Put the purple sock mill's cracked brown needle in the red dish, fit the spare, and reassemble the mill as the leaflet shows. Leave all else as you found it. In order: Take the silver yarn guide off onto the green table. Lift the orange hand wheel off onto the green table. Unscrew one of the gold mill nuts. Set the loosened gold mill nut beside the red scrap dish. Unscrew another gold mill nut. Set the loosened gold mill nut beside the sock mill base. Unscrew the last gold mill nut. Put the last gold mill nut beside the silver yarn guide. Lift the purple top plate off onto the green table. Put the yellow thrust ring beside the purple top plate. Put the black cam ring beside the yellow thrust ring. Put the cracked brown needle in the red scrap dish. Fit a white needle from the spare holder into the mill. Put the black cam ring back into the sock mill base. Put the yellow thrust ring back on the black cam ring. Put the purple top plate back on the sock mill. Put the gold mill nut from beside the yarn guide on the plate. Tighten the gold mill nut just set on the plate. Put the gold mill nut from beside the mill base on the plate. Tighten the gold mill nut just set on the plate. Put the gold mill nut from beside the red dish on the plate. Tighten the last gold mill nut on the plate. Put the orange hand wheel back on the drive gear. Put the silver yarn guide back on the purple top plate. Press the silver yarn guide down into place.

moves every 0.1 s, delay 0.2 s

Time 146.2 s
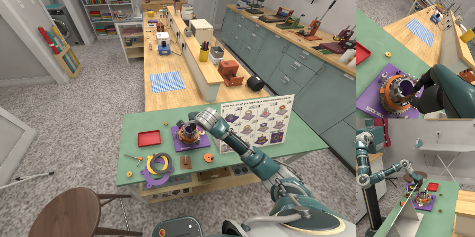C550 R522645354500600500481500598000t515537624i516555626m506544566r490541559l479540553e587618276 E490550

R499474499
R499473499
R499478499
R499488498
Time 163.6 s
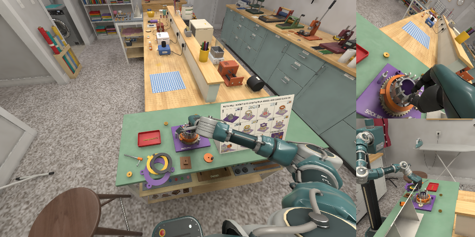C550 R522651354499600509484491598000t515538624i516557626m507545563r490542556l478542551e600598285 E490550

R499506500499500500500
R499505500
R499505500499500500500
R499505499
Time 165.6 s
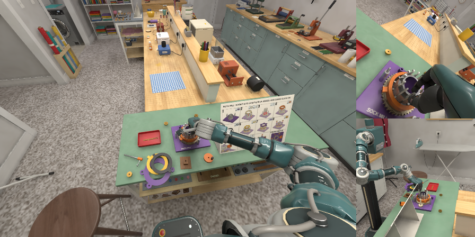C550 R522654354499600507484493598001t515536625i516559626m507545563r490542556l478542551e599599285 E490550

R481480484m500499504r500500505l500498504
R469491474499502499500m500499507r500500504l501498504
R456506463498502499500m500500504l501499504
R448514457498503500500i500499499m500501504r500500502l501500504
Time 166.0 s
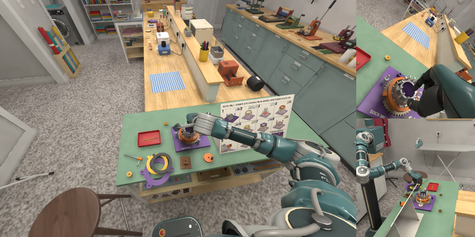C550 R517645350499600506485494599010t515530625i515565626m507544567r490541561l478540555e599596288 E490550

R445523454498503500500m500500502r500500502e457535504
R446527455499503500500m499500502r500500502l500500502e454534501
R450533457499503500500m499500502r500500502e454533496
R454536460498502500500m500500502r500500502e457531490
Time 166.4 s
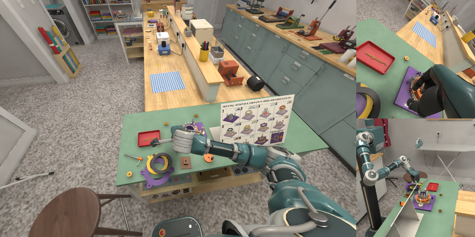C550 R497651334500600504489496599009t515529625i515564625m507544572r490541563l479539559e585609291 E490550

R466535471e468523489
R479529482499501500500r500499501e480514490
R491517492
R497506497
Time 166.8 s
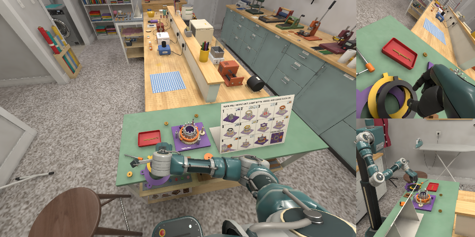C550 R481665321500600502491498600009t515529625i515564625m507544574r490541566l478539560e568621288 E490550

hold
hold
hold
Rt500498500i500504501m500500501
Rt500483502i499521500m499502510r500500504l501500501
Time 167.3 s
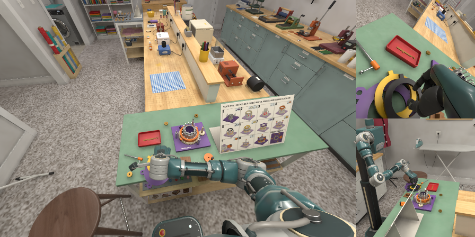C550 R480668320500600502492498600009t515529625i515564625m507544574r490540566l478539560e566623286 E490550

Rt499461498i500539496m497527535r499510529l501500515
Rt499446487i502554484m497564538r496545548l497521540
Rt500452481i503544482m497578521r498583535l492563538
Rt500471483i505526487m500556501r499575512l489583508
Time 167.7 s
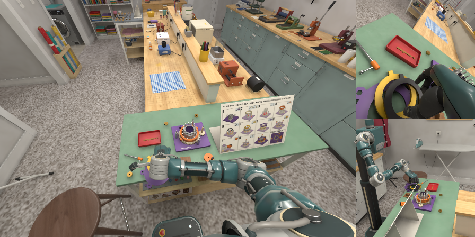C550 R480668320500600502492498600056t515503626i515593624m505555600r488542584l480538569e566623286 E490550

Rt501488491i505511493m501527494r500547491l492561488
Rt501496496m501511495r500518490l499526483
Rl501509491
R499505498t500505505i500493506m500497504r500497504l503498502
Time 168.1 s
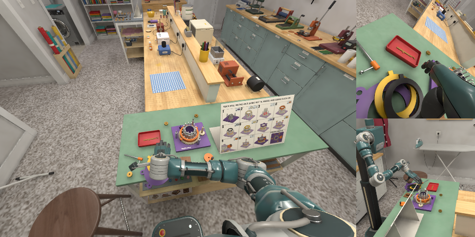C550 R480668320500600502492498600096t515465608i521629608m504626611r488625608l468619590e566623286 E490550

R499515498t500511509i500489510m500491509r500491508l501498502
R500522498t500507506i500497501m500499500r500495505l501497504
R500523499t500518509i500490504m500494501r500495504l501496504
R499520499t500500499i500497502m500496503r500497502l501498503
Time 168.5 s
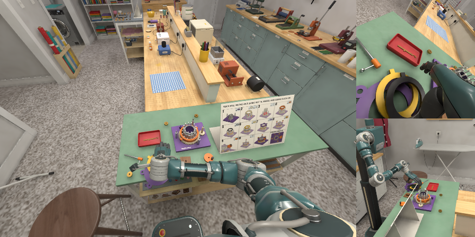C550 R480673319500600502492498600096t515472614i521622614m504623615r487623611l471620589e566624285 E490550

R499518499t500498498i500499502m500497503l501497503
R499512499t500494497i500501501m500498503
Rt500498499
R499501499t500500501
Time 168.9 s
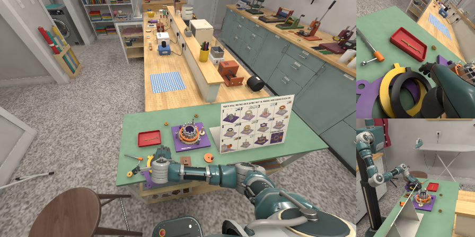C550 R480680319500600502492498600096t515474614i521620615m504620616r487620613l472616593e565625283 E490550

Rt500506503i500495503m500498501
Rt500501500i500499500m500500501
Rt500502501i500498502m500498502r500498502l500497502
Rt500503502i500496503m500496503r500495503l500495504
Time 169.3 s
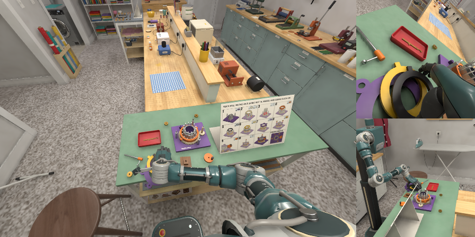C550 R480681320500600502492498600096t515476616i521617617m504619617r487620613l472616594e565626283 E490550

Ri500496503m500495504r500495503l500495504
Ri500493504m500495503r500495503l499494504
Rt500502501i500494503m500494503r500496503l499492505
Rt500502501i500494503m500494503r500496503
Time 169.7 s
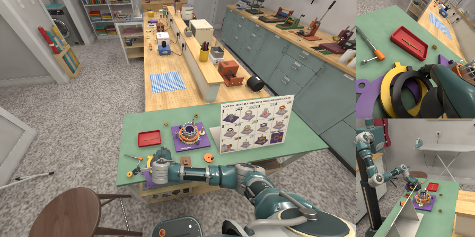C550 R480681319500600502492498600096t515479618i521613620m504615621r488615616l473608599e565626283 E490550

Rt500499500i500499500m500495503r500495503l500496502
Rt500498499m500495502r500495503l500495503
Rm500495501r500494502l500495502
Rm500494500r500494501l500495502
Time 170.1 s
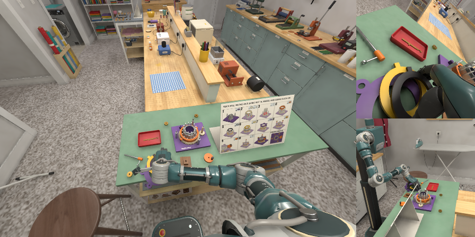C550 R480681320500600502492498600096t515479618i521611621m504608625r488609621l473597606e565625283 E490550

Rt500506502i500499500m500499500r500497500l500508496
Rt500514505i500495502m500499501
Rt500520506i500492503m500497501
Ri500491503m500493501r500497501
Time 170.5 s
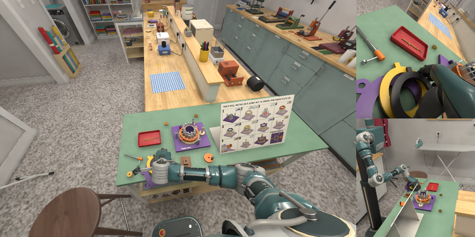C550 R480681319500600502492498600096t516480618i521610621m504606625r488604622l472597606e565625283 E490550

Rt499514503i499489503m500490501r500495501
R500498499i499488504
R500496499t497512503e502497505
R499493499i500489504m501490502r501495501e501497505
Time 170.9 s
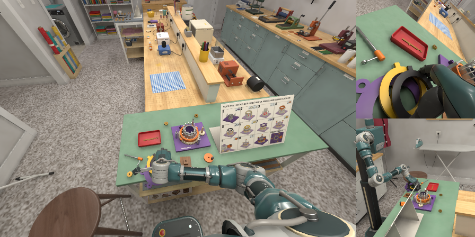C550 R480680320500600502492498600096t517485621i521610621m503608625r487605621l472602603e565625283 E490550

R499492499
R499494499
hold
hold
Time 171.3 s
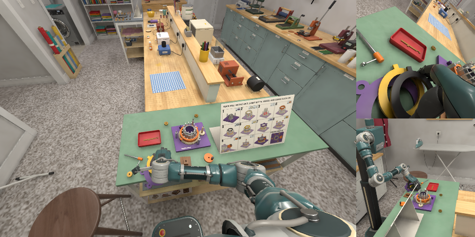C550 R480678319500600502492498600096t516483621i521610622m503607625r488604621l472602603e566625284 E490550

hold
R502487502500497500500t496513502m501491501
R506474506500495500500
R516461517500493500500
R525458527499491500500e532470519
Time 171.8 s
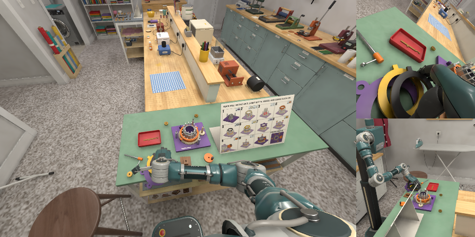C550 R480676320500600502491498600096t516483621i521610622m503607625r488604621l472602603e567624284 E490550

R532458536499489500500e540463519
R535463539499489501500t497511502m501490501r500494502e541460515
R537468541499489501500
R539472543499489500500
